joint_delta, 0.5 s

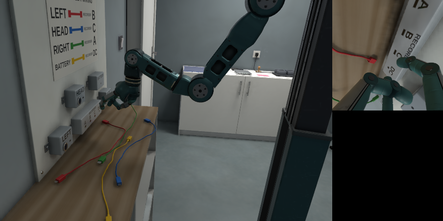R joints -6 23 94 0 -112 10, 604 39 100, 71 -3 -71, 71 -6 71, 40, tips 0 30 106, 24 14 153, -23 13 152. Torso joints 792. Base. Camera 128 901 455, 25 -91 -35, -96 -28 6

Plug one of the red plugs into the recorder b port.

R544554304491621552501t500500500i500500500m500499500 B500500500
